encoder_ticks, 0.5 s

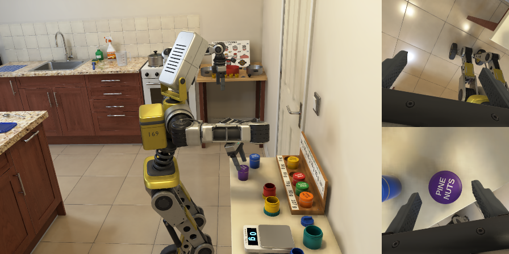R joints 92 20 -108 126 -112 91 -38, 335 -71 83, 30 -18 -94, -54 -84 -1, 78. L joints 0 123 20 107 127 -96 25, 333 362 351, 0 0 -100, 0 -100 0, 110. Torso joints 417. Base. Camera -52 -1447 920, 10 91 -41, 99 -14 -6
3095,2271,824,3482,775,3083,1614,78,2049,3442,2271,3271,3493,953,2336,110,417,0,0,2048

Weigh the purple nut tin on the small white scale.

3059,2280,782,3446,722,3047,1592,78,2049,3442,2271,3271,3493,953,2337,110,417,0,0,2048
